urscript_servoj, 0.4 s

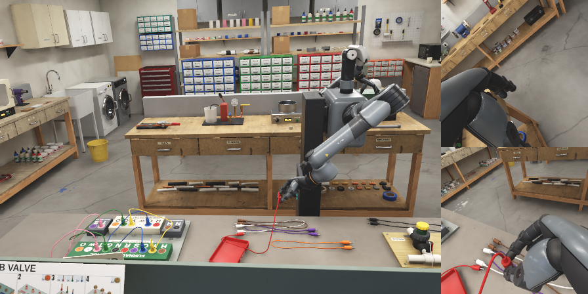R joints -43 128 -97 126 -15 13 -7, -275 -452 171, -64 -35 -68, -31 93 -18, 1, tips 17 35 123, 25 59 125, 6 45 63, -14 43 57. L joints -30 64 65 106 86 -92 -12, 335 635 358, 0 0 -100, -100 0 0, 96, tips 17 13 122, 29 -106 123, 6 -107 125, -18 -107 121. Torso joints 757. Base. Camera -333 -1757 868, -13 93 -33, 99 12 -5
servoj([-0.7480, 2.2306, -1.7009, 2.1935, -0.2557, 0.2252, -0.1181]) # right
rq_move(253) # right
set_thumb([0.017, 0.035, 0.123]) # right
set_index([0.025, 0.059, 0.125]) # right
set_middle([0.006, 0.045, 0.063]) # right
set_ring([-0.014, 0.043, 0.057]) # right
servoj([-0.5247, 1.1243, 1.1399, 1.8560, 1.5055, -1.5981, -0.2169]) # left
rq_move(0) # left
set_thumb([0.017, 0.013, 0.122]) # left
set_index([0.029, -0.106, 0.123]) # left
set_middle([0.006, -0.107, 0.125]) # left
set_ring([-0.018, -0.107, 0.121]) # left
set_torso([0.757])
set_base([0.000, 0.000, 0.0000])

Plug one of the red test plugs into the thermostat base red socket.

servoj([-0.7429, 2.2272, -1.7084, 2.1918, -0.2521, 0.2231, -0.1246]) # right
rq_move(255) # right
set_thumb([0.019, 0.043, 0.121]) # right
set_index([0.024, 0.051, 0.122]) # right
set_middle([0.006, 0.045, 0.064]) # right
set_ring([-0.013, 0.042, 0.057]) # right
servoj([-0.5259, 1.1213, 1.1444, 1.8579, 1.5063, -1.6004, -0.2184]) # left
set_base([-0.053, 0.000, -0.0001])
